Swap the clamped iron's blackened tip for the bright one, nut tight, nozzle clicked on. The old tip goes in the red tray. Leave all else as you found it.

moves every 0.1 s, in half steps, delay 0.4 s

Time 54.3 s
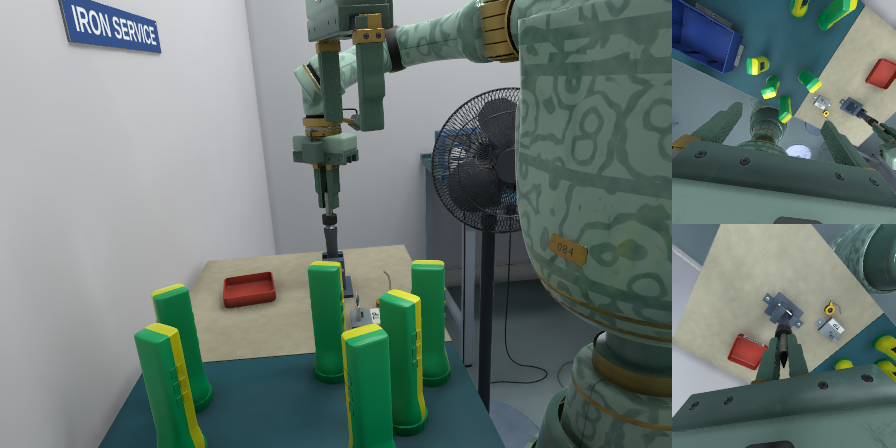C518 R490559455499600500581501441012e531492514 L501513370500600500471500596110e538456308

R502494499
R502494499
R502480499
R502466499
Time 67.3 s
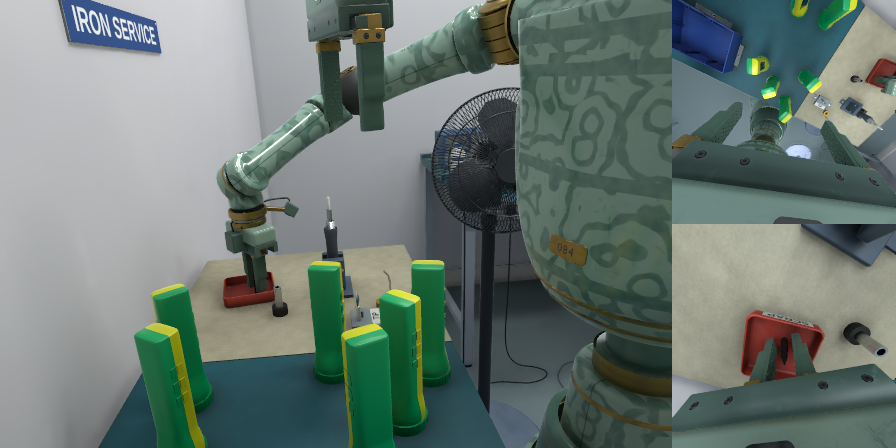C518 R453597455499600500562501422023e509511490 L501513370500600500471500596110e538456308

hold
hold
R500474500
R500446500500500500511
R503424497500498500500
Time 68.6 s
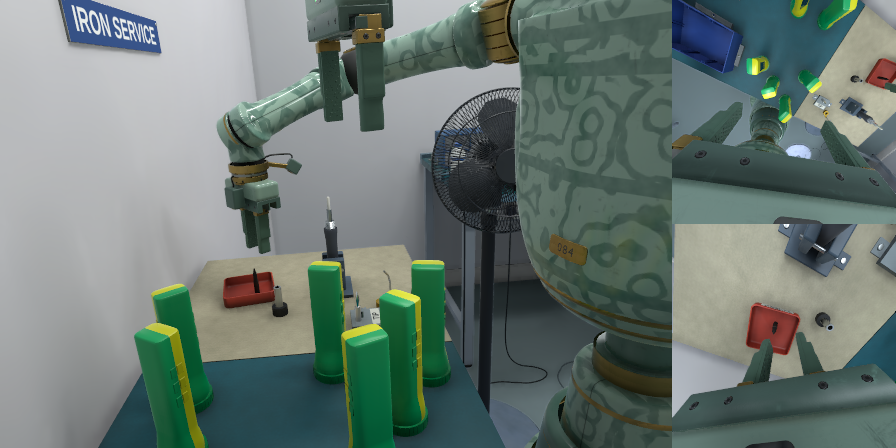C518 R458574451498600500564501423034e512500497 L501513370500600500471500596110e538456308

R578516434499496498500
R575518432499494498500
R572518435500494500500
R559516448500496500500
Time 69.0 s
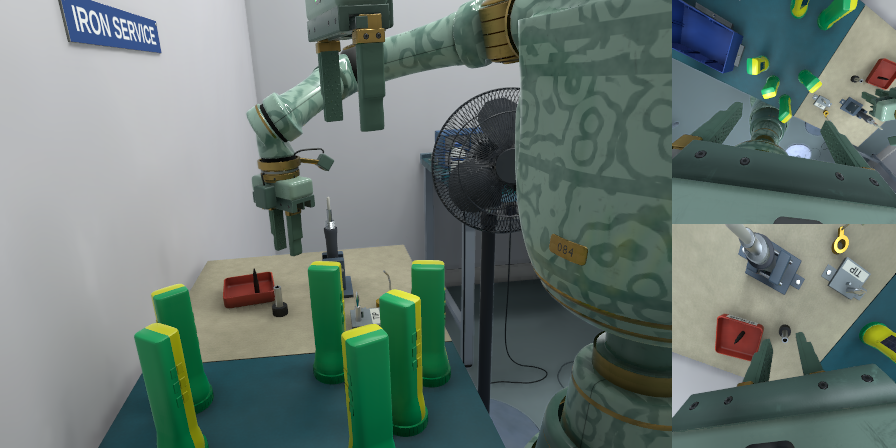C518 R474573436499600501567501426034e511500496 L501513370500600500471500596110e538456308

R545514465
R524508482e491502486
R506502494
hold
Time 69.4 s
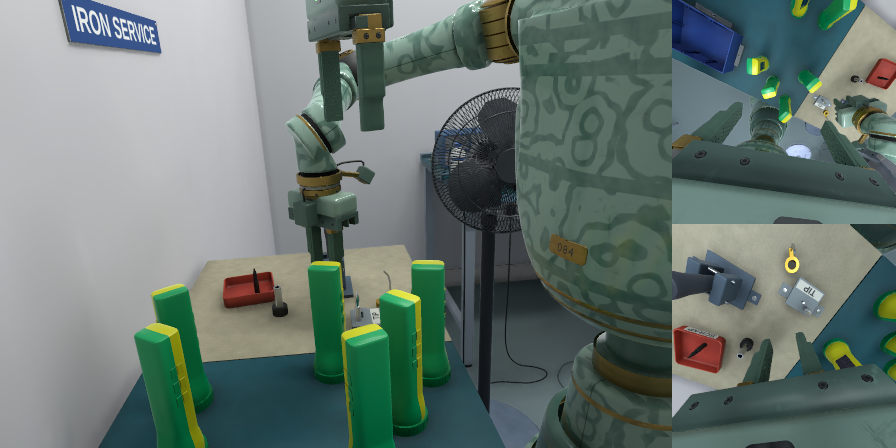C518 R490577421498600501570502429034e507503489 L501513370500600500471500596110e538456308

hold
hold
hold
hold
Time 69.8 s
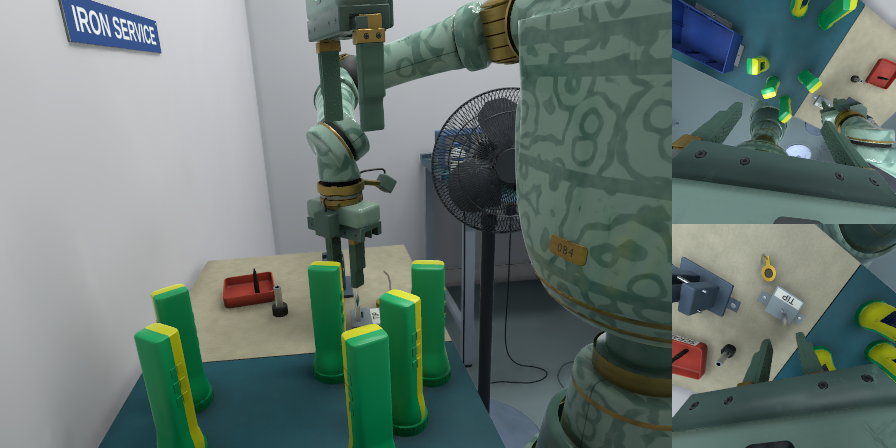C518 R496579416499600501571501429034e505505485 L501513370500600500471500596110e538456308

R513512507
R521528512
R518538509
R510542505
R503544501
R500542500500500500496
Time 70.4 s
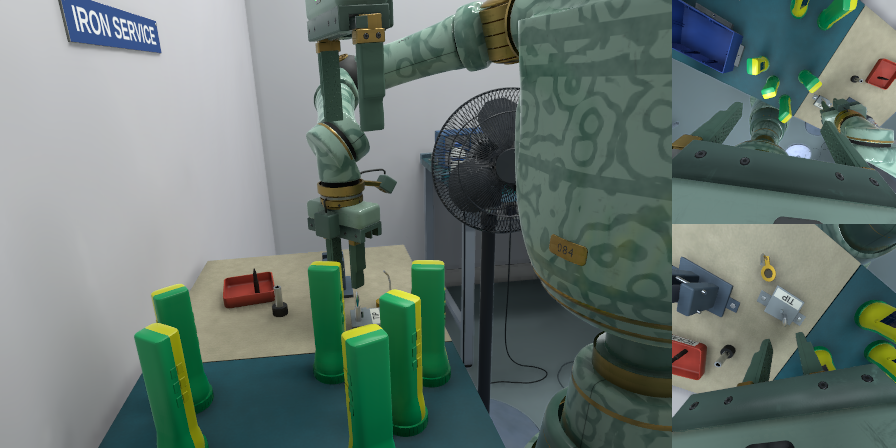C518 R497581417499600501571501429034e505505486 L501513370500600500471500596110e538456308

R502532499
R503522501
R501512502
R500502500
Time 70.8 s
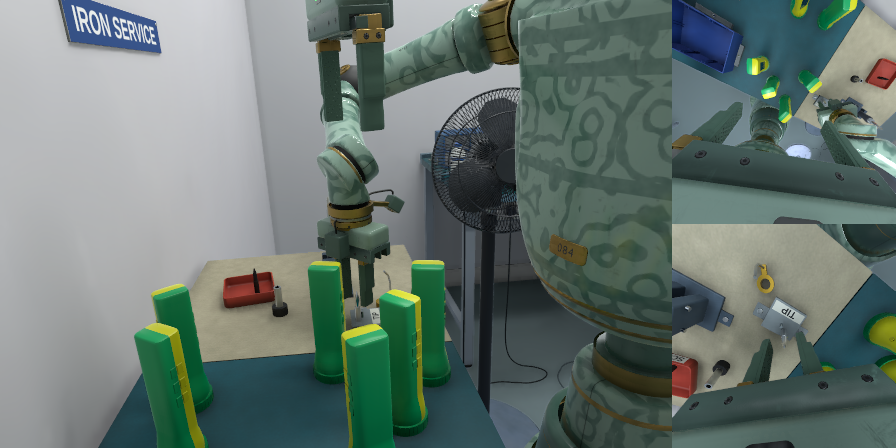C518 R499590418499600501571501429034e507510486 L501513370500600500471500596110e538456308

hold
R502498499500500500470
hold
R500500500
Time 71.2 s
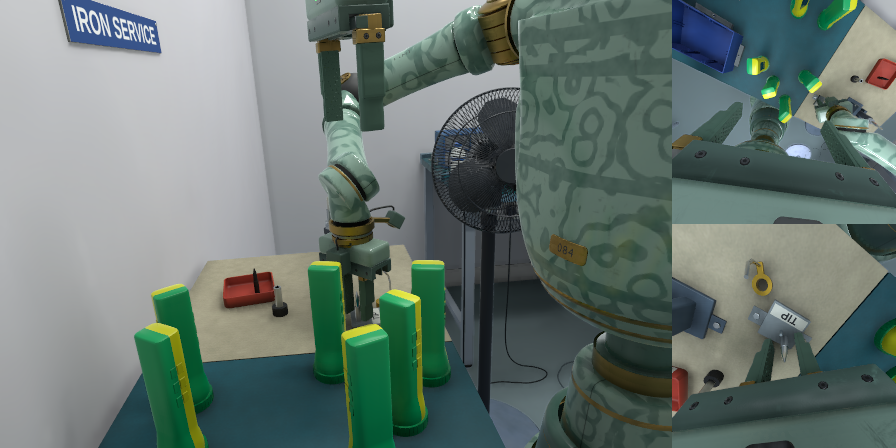C518 R499595419499600501571501429030e507513485 L501513370500600500471500596110e538456308

hold
hold
hold
R500480500
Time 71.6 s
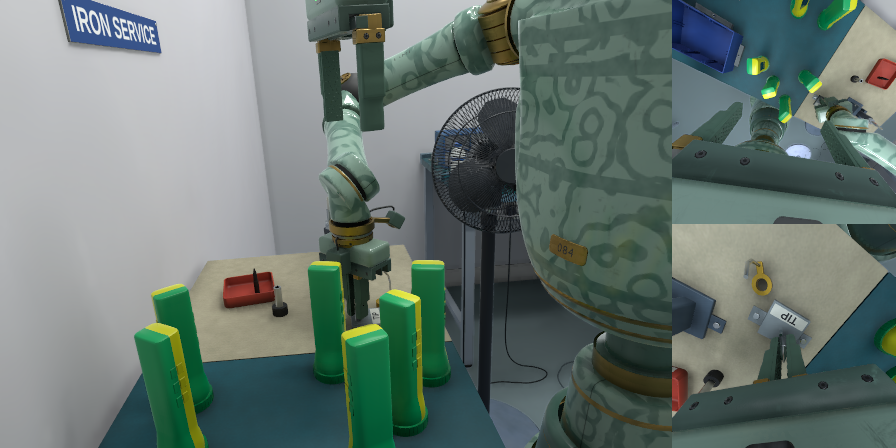C518 R499595418499600501571501429009e507513485 L501513370500600500471500596110e538456308

R501458502
R499438509500498500500
R496424520500496500500
R491418538500496500500
R489418552500494500500
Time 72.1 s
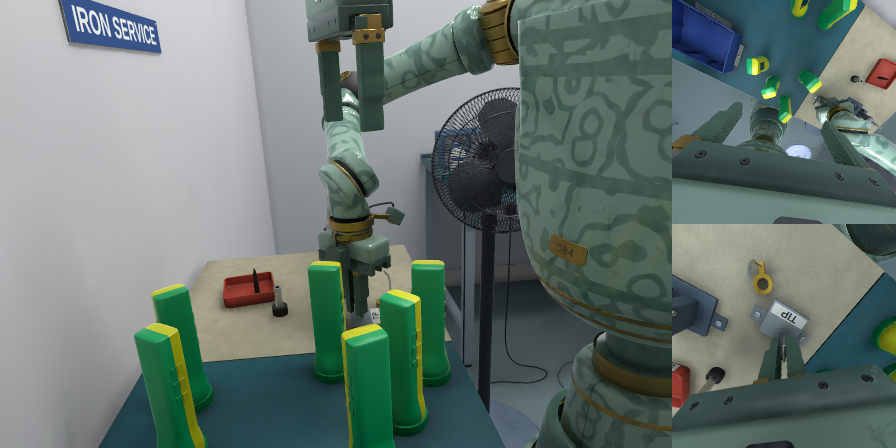C518 R499592418499600501571501429009e507512485 L501513370500600500471500596110e538456308

R486422561502494499500
R483426566501494497500
R482428571
R483432572500496500500
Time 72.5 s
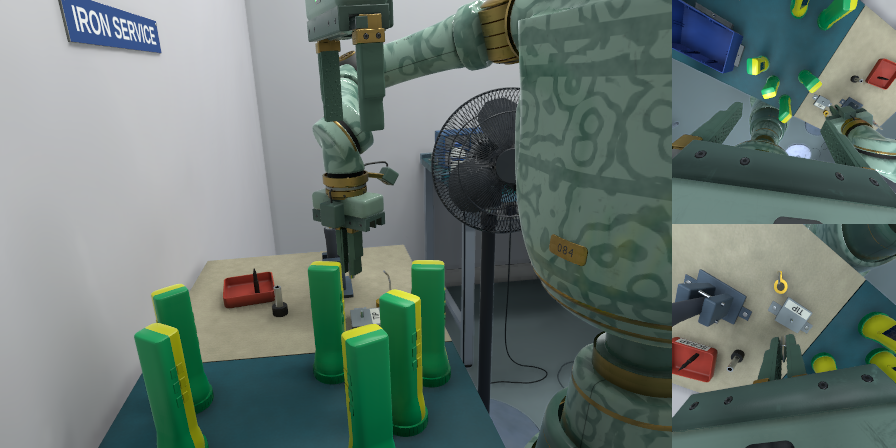C518 R498576425498600500573501431009e509504492 L501513370500600500471500596110e538456308

R483434572502494499500
R482440571502492499500
R485458559
R490478541
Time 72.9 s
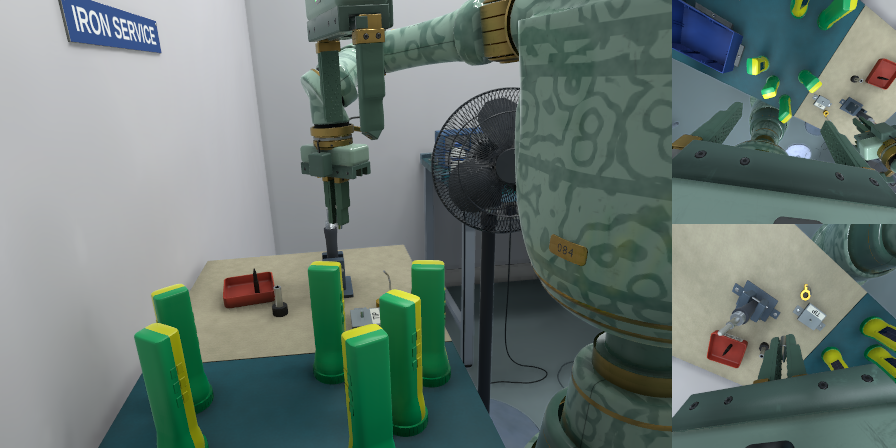C518 R494561437499600500575501434009e518494505 L501513370500600500471500596110e538456308

R496492522
R498496507
hold
hold
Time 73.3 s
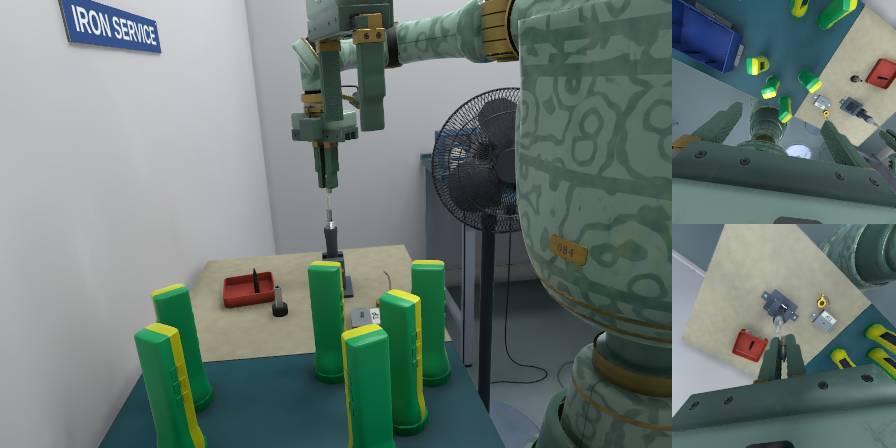C518 R491549453499600500578501437009e530490514 L501513370500600500471500596110e538456308

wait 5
R501508497
R501514497
R501514497
R502514499
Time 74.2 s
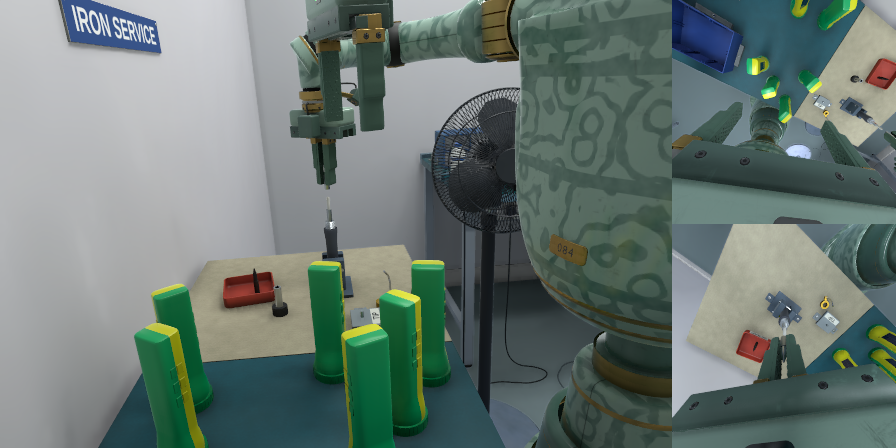C518 R490548455499600500578501437009e531489515 L501513370500600500471500596110e538456308

R502512499
R500508500
R500504500
hold
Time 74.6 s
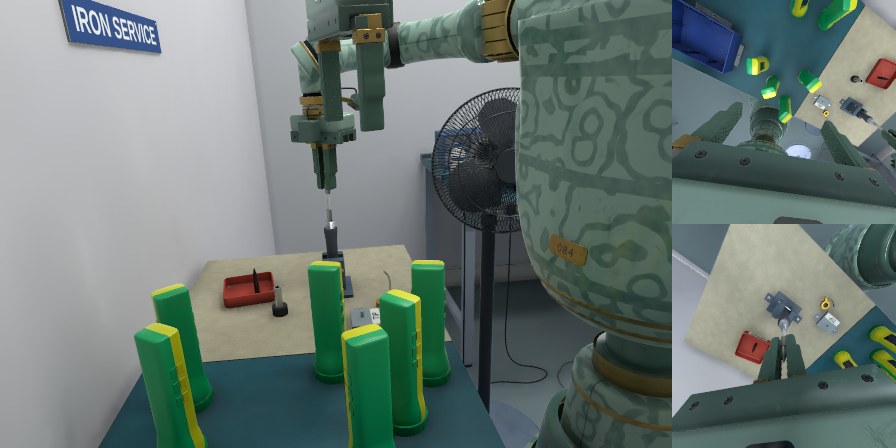C518 R490550455499600500578501437009e531490514 L501513370500600500471500596110e538456308

hold
R502512499
R502524499
R500522500
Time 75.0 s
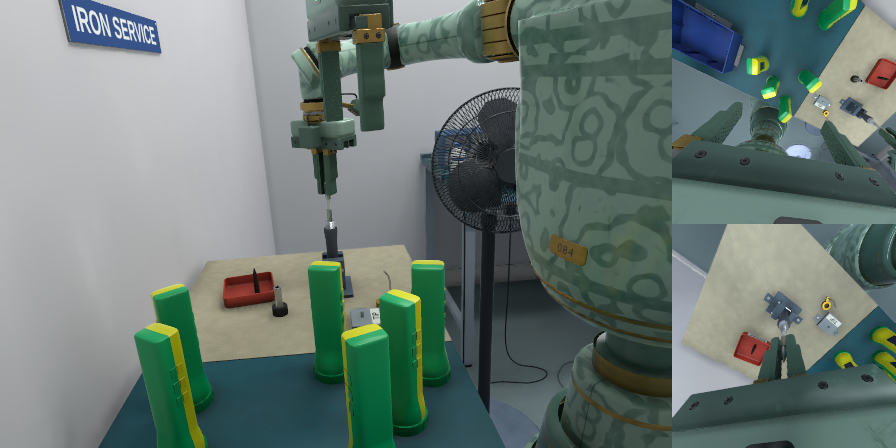C518 R490553454499600500578501437009e531490514 L501513370500600500471500596110e538456308

R500516500
R502508499
R500502500501498502517
hold
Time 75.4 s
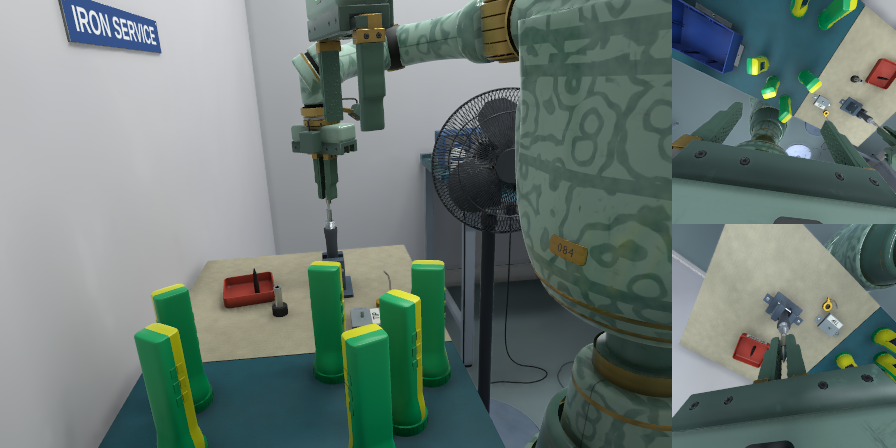C518 R490555454499600501578501437009e530491514 L501513370500600500471500596110e538456308

R502500499500500500500
R502498499
hold
hold
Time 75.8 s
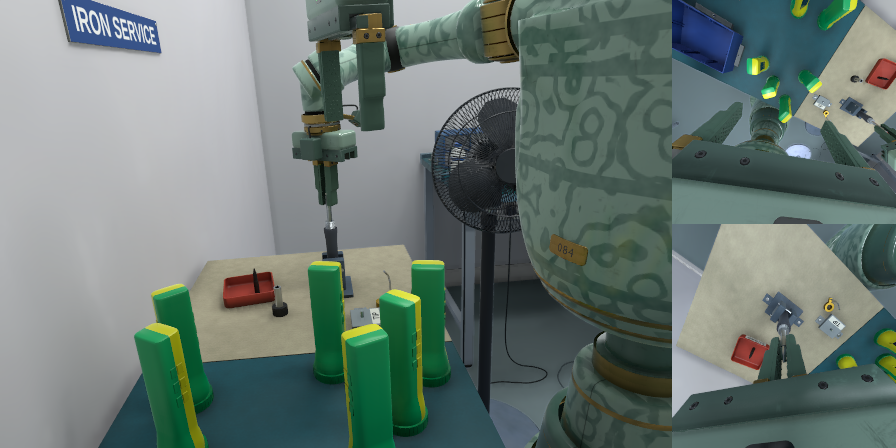C518 R490558454499600501578501437017e530492514 L501513370500600500471500596110e538456308

hold
R500474500
R500448500500500500514
R500442500
R497456497
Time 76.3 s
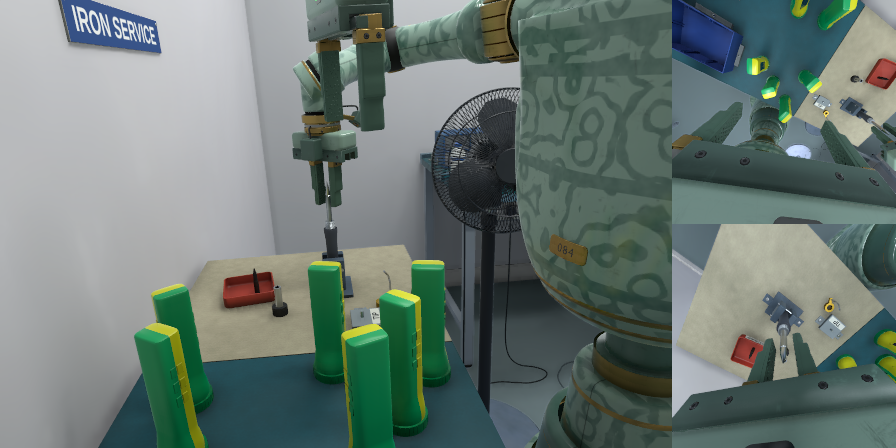C518 R490558454499600501578501437026e530492514 L501513370500600500471500596110e538456308

R483496485
R466538471e457504472
R457564463
R451576459
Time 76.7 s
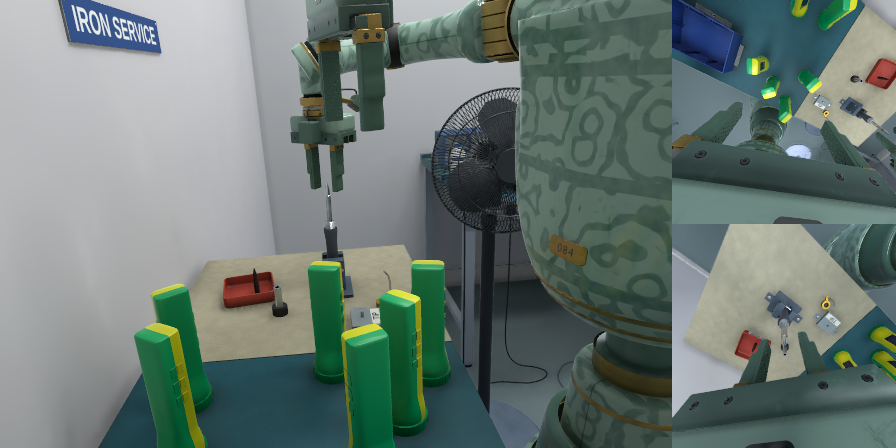C518 R490549454499600501578502437040e531490515 L501513370500600500471500596110e538456308

R451582459
R449582457
R449582457
R451580459
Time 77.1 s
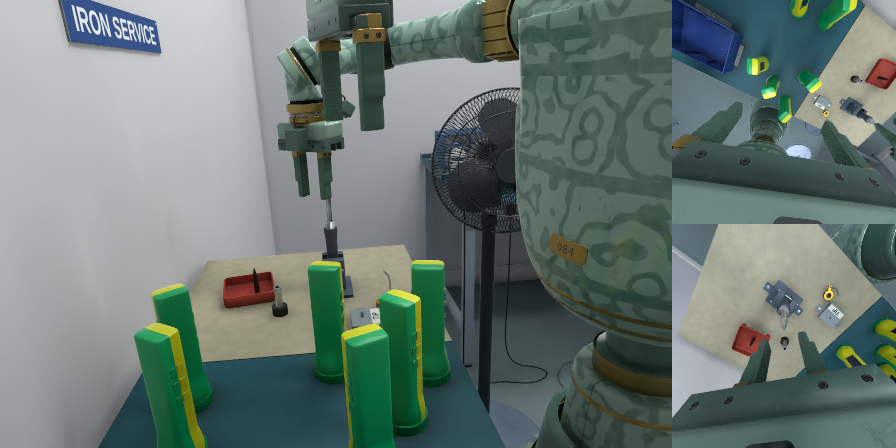C518 R484555449499600501578501437040e523491509 L501513370500600500471500596110e538456308

R461566468
R472548477499498503500
R486526490
R497508497
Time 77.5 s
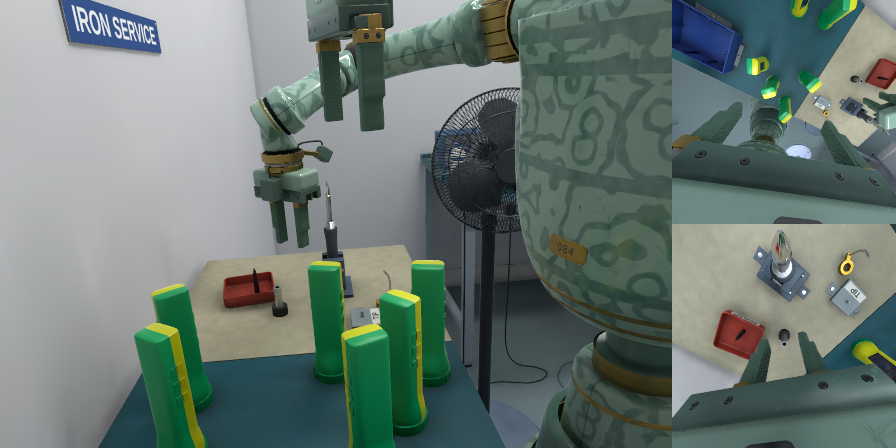C518 R472573440500600501578501437040e512499497 L501513370500600500471500596110e538456308

hold
hold
hold
hold
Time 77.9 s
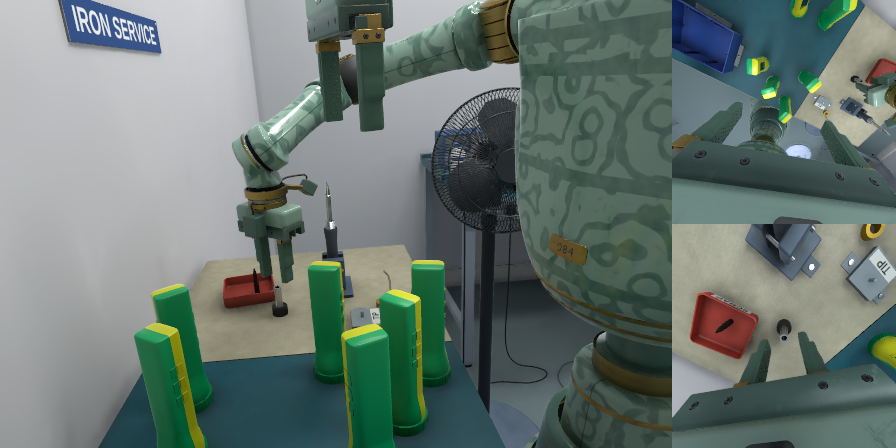C518 R466584435500600501578501438040e507505489 L501513370500600500471500596110e538456308

hold
R500514500
R498530501e494508489
R500538500
R500538500500500500492
R502534499
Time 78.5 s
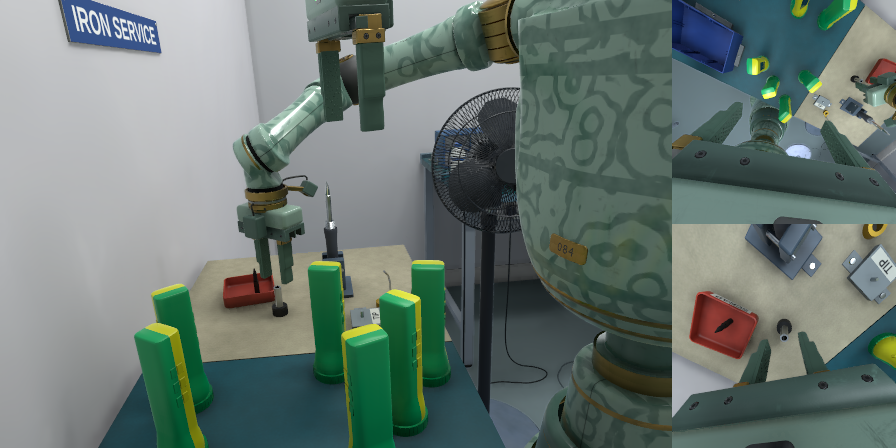C518 R466584435499600500579501438040e507505489 L501513370500600500471500596110e538456308

R500524500
R500512500
hold
hold
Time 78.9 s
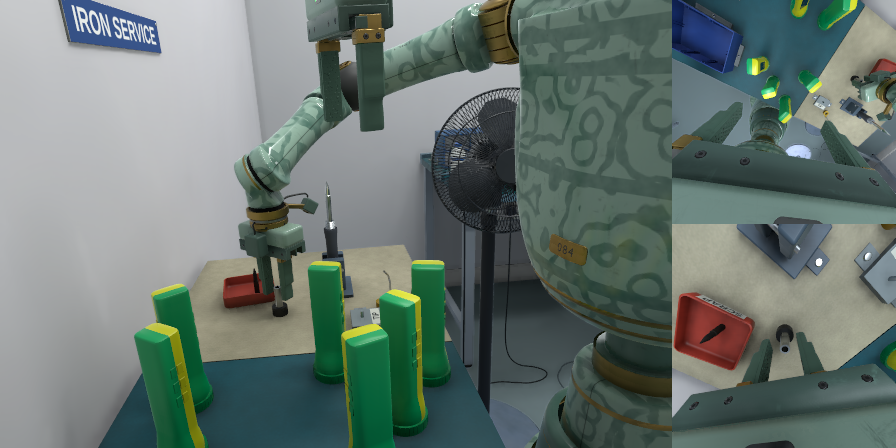C518 R466592435499600501579501438035e507508487 L501513370500600500471500596110e538456308

R502498499500500500468
hold
hold
hold
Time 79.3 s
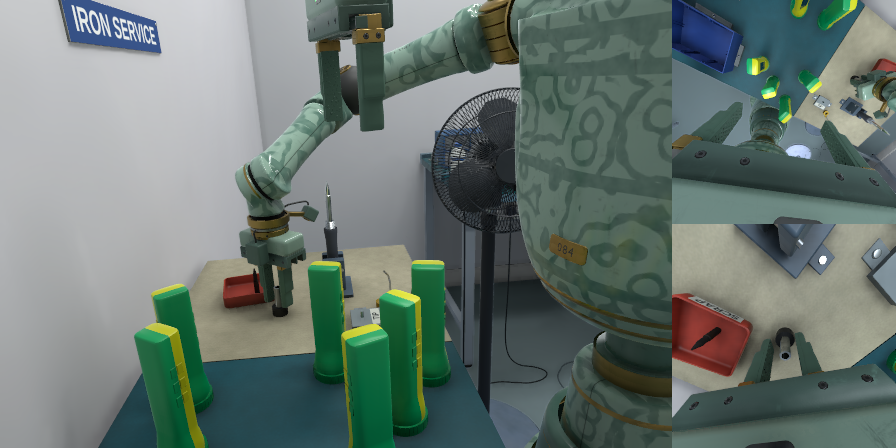C518 R465595435499600501579501438032e507510486 L501513370500600500471500596110e538456308

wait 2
R500480500
R500460500
R503442501
R505428503500498500500
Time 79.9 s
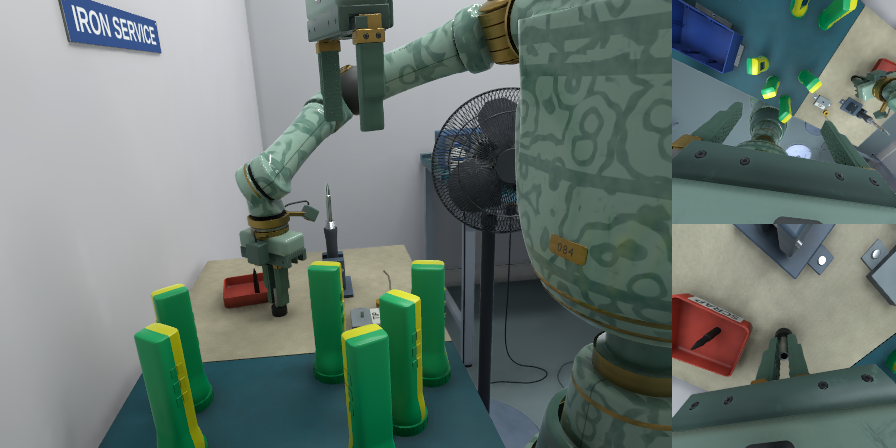C518 R466595435499600501579501438012e507510486 L501513370500600500471500596110e538456308

R506416505500496500500
R509408508500496500500
R516404512500494500500
R522406518501494497500
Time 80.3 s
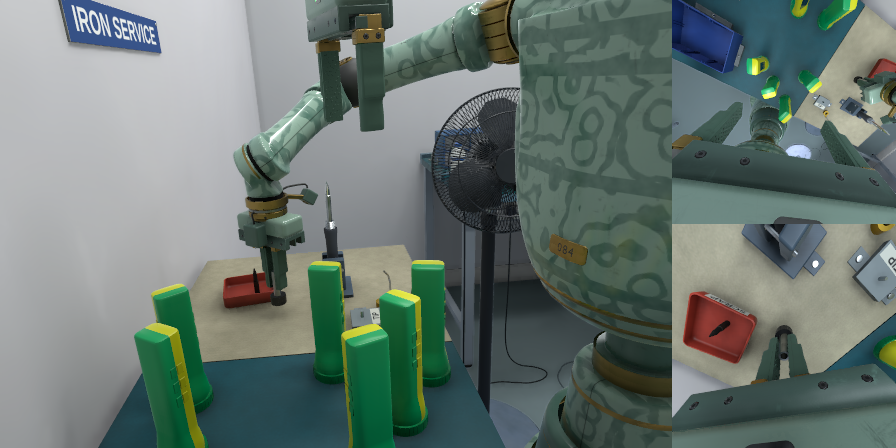C518 R466587435499600500579501438012e507506489 L501513370500600500471500596110e538456308

R531410524501496497500
R537416530501496497500
R548424539501496497500
R556434545499496498500
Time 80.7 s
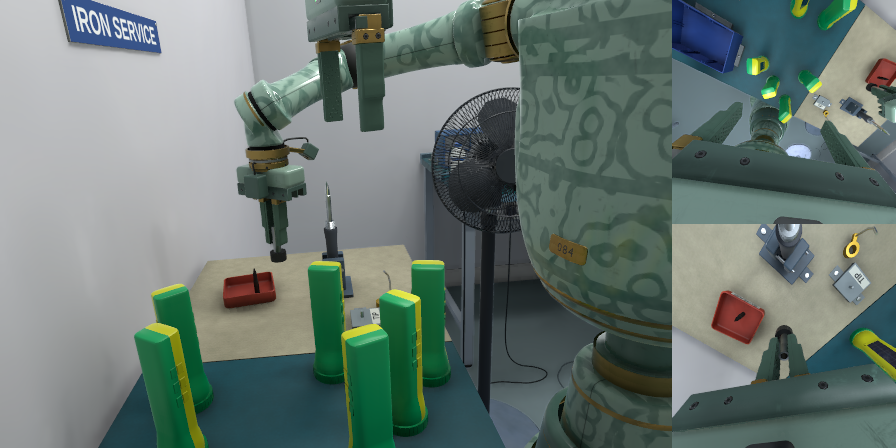C518 R468565437498600500581502442012e509498495 L501513370500600500471500596110e538456308

R561442548500494500500
R561448548
R551460541501496497500
R537474530
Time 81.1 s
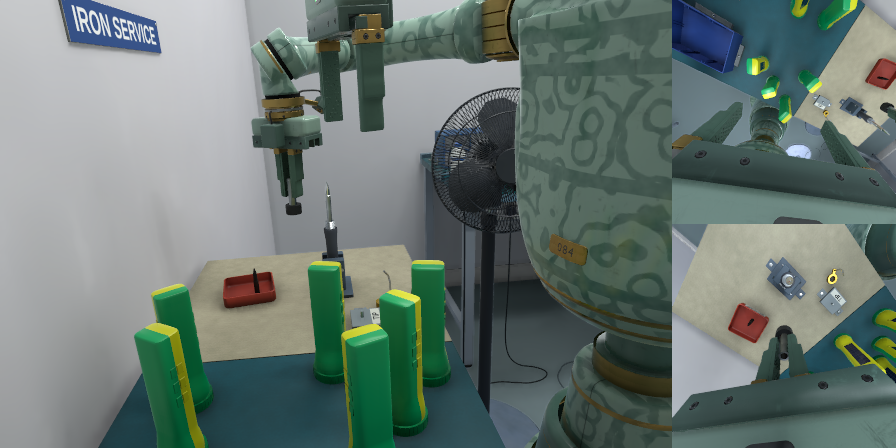C518 R477548444498600500583502444012e516490503 L501513370500600500471500596110e538456308

R520486517
hold
hold
hold
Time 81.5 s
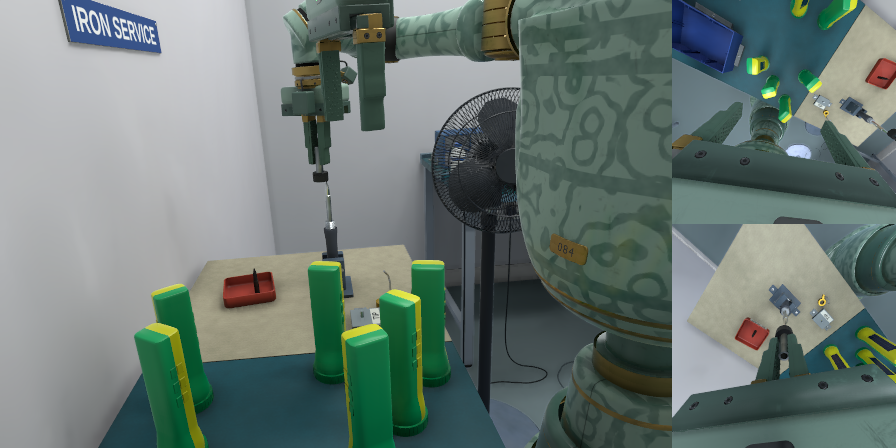C518 R489538453498600500585502447012e529487513 L501513370500600500471500596110e538456308

R502500499
hold
hold
hold
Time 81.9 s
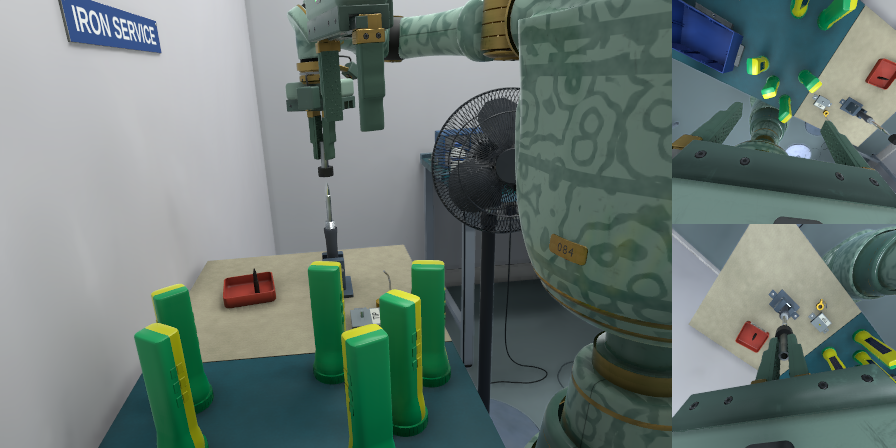C518 R490537455499600500585501447012e531487515 L501513370500600500471500596110e538456308

hold
R502512499
R502524499
R502530499
R500532500
R500534500
R502534499
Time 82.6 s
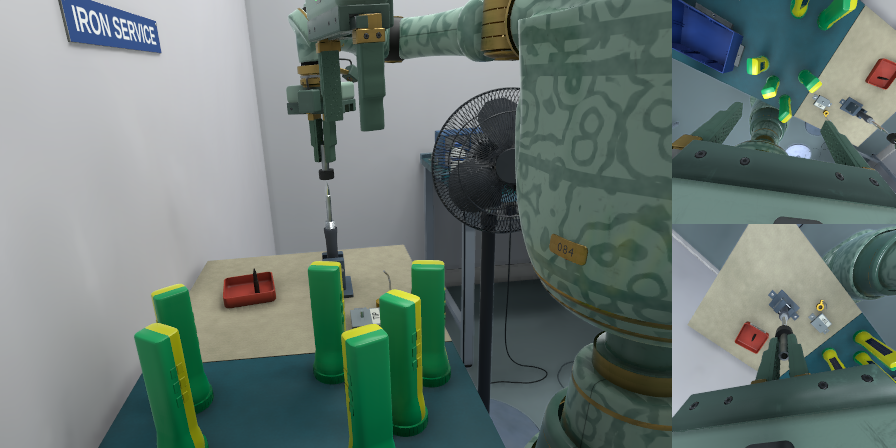C518 R491538455499600501585501447012e531487515 L501513370500600500471500596110e538456308

R502532499
R500532500
R500534500
R502534499
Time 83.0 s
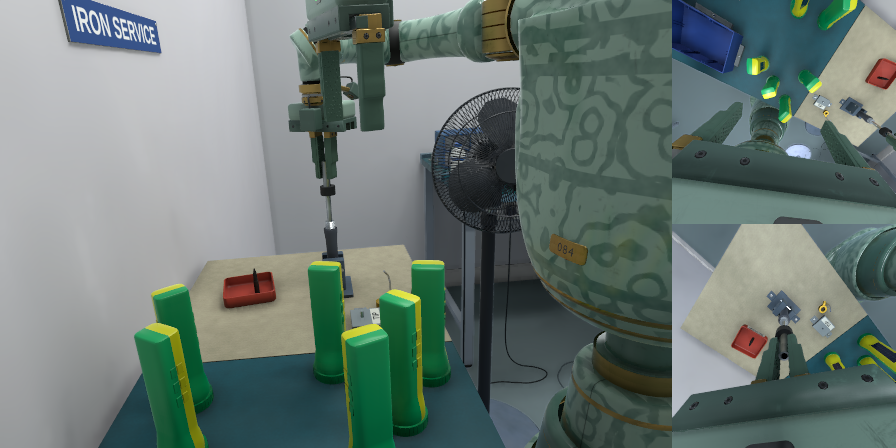C518 R490546455499600501585501447012e531489515 L501513370500600500471500596110e538456308

R502532499
R500528500e495498497
R500522500
R502514499
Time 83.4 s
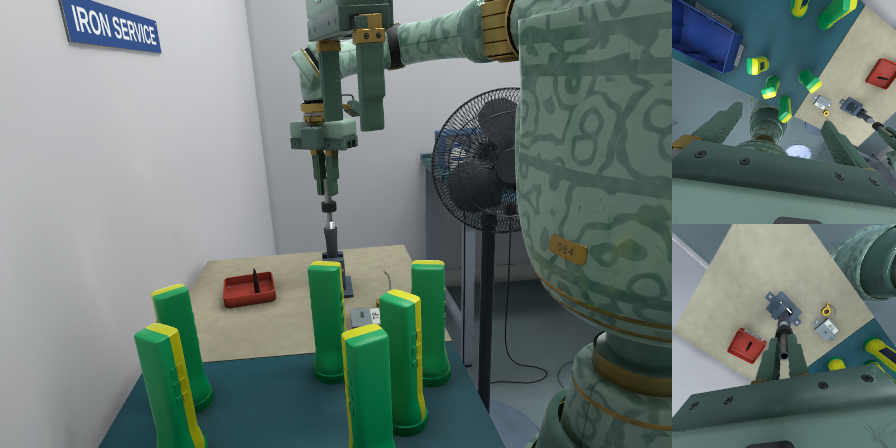C518 R490554455499600501585501447012e531490514 L501513370500600500471500596110e538456308

R502508499
hold
hold
hold
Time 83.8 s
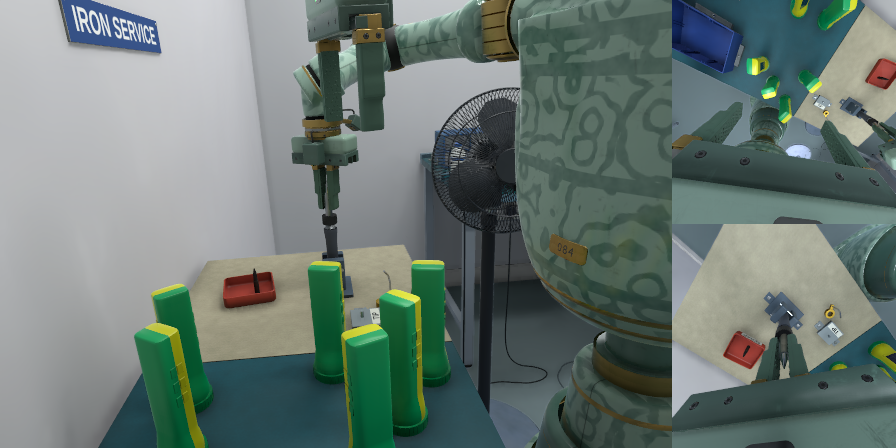C518 R490559455499600501585501447012e530491514 L501513370500600500471500596110e538456308

R502502499500500500526
hold
hold
hold
R501506502500490500500
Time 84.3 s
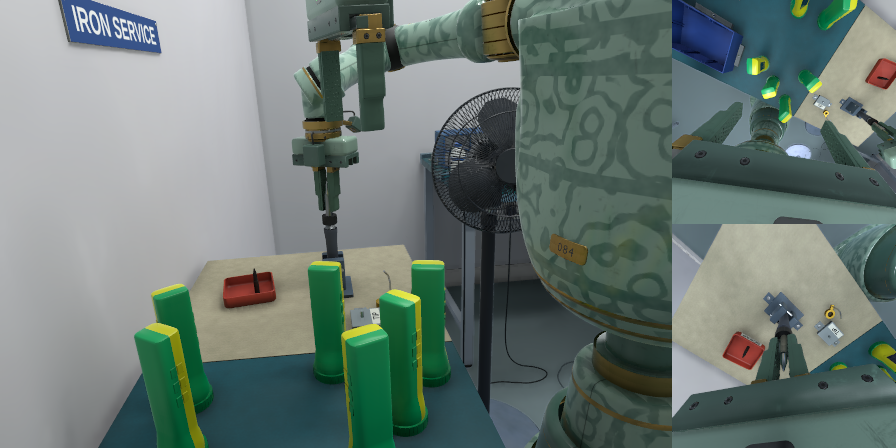C518 R490560455499600501585501447012e530491514 L501513370500600500471500596110e538456308

R501518502500472500500
R501524502500460500500
R498526501500458500500
R500520500500468500500
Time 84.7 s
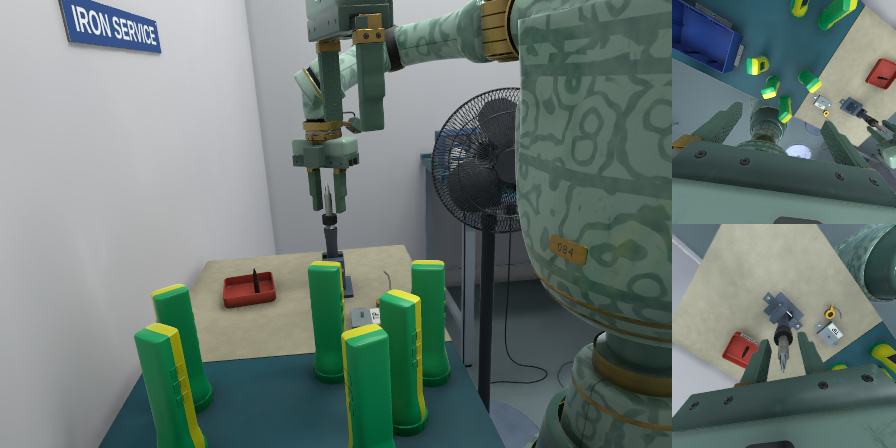C518 R490561455499600501585501448038e530491514 L501513370500600500471500596110e538456308

hold
R500500500500496500462
R500500500
hold
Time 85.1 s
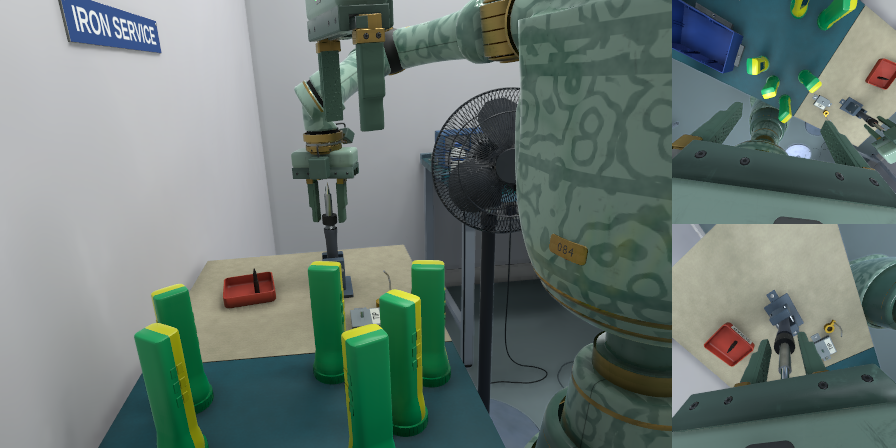C518 R490566455499600501597501474038e529493513 L501513370500600500471500596110e538456308

hold
hold
hold
R500500500498548501500
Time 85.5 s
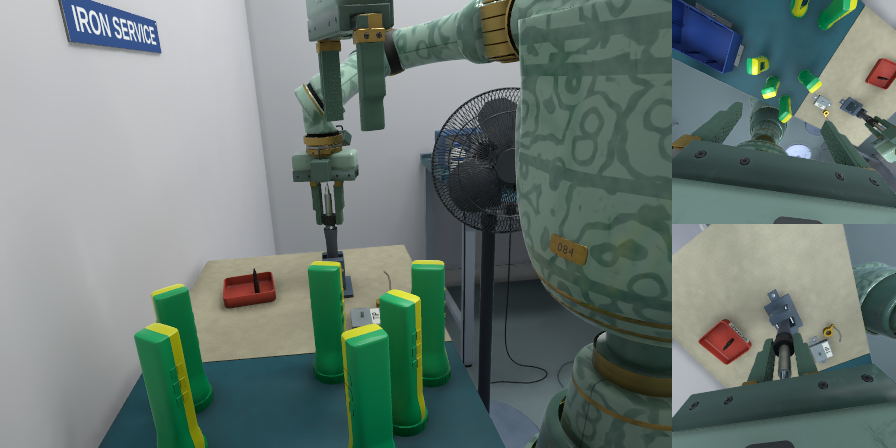C518 R490567455499600501598501478026e529493513 L501513370500600500471500596110e538456308

R500500500498594501500
R500500500500608500500
R500500500500608500500
R499500498498610501500
R499500498500610500500
R499500498500610500500
